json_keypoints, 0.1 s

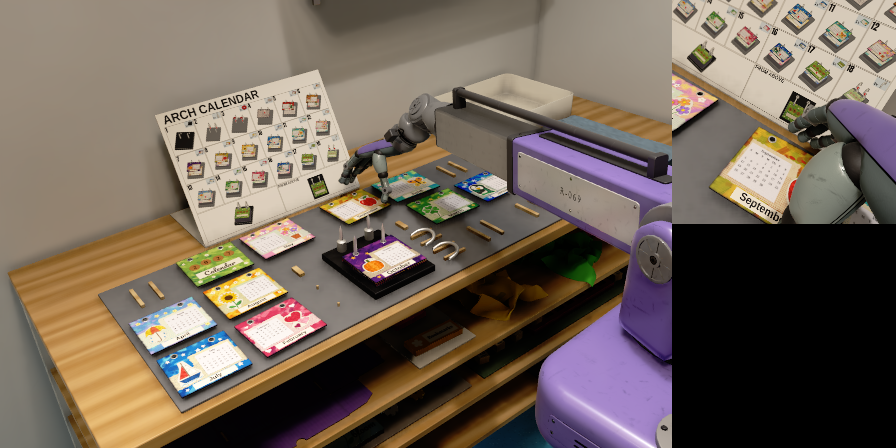R 836 -123 72, -1 36 -93, 99 10 2, 93, tips 15 -16 119, 21 109 116, 4 111 120, -13 112 116, -28 108 94. Base. Camera -208 730 785, 69 -51 -51, -62 -78 -6
{"arm": {"points": [837.7, -165.9, 183.6, 779.8, -128.3, 70.3, 892.3, -117.2, 72.9], "thumb": [15.3, -16.2, 118.5], "index": [21.5, 109.0, 115.7], "middle": [3.6, 110.7, 119.8], "ring": [-12.9, 111.7, 116.1], "little": [-28.4, 107.6, 94.3]}, "base": [0.0, 0.0, 0.000]}

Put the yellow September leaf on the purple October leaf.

{"arm": {"points": [864.8, -179.1, 170.3, 807.7, -141.6, 56.6, 920.2, -131.0, 59.8], "thumb": [15.7, -15.5, 118.9], "index": [21.4, 109.1, 115.6], "middle": [3.6, 110.2, 120.1], "ring": [-12.8, 112.5, 115.5], "little": [-28.4, 107.8, 94.4]}, "base": [0.0, -0.2, 0.000]}
